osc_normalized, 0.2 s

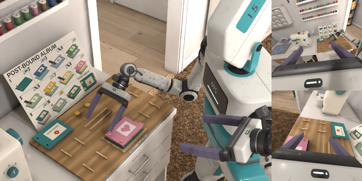R 529 -246 89, 61 54 -58, 66 -75 -1, 118. L 296 230 481, 66 -66 -37, -72 -69 -6, 128. Base. Camera 609 899 1279, -15 -73 -66, -98 21 -1

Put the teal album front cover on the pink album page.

[0.276, -0.074, -0.011, 0.002, -0.004, -0.002, -0.84, 0.000, 0.000, 0.000, 0.000, 0.000, 0.000, -1.00, 0.000, 0.000, 0.000]
